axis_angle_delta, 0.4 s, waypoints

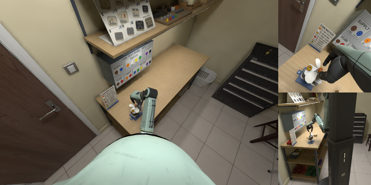R 585 76 205, 0 0 -100, 61 79 0, 13, tips 19 33 149, 20 79 150, 8 53 89, -13 49 79. Base. Head 5 52. Camera 105 7 978, 61 5 -79, 9 -100 0

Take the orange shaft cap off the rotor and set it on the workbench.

position: 0.0 0.0 -1.9; rotation: 0.00 -0.63 -0.78 0.7; gripper: 1.3; thumb: 0.0 0.0 0.0; index: 0.0 0.2 -0.1; middle: 0.0 0.0 0.1; ring: 0.0 0.0 0.1
base: 0.0 0.0 0.0
head: 0.1 0.0
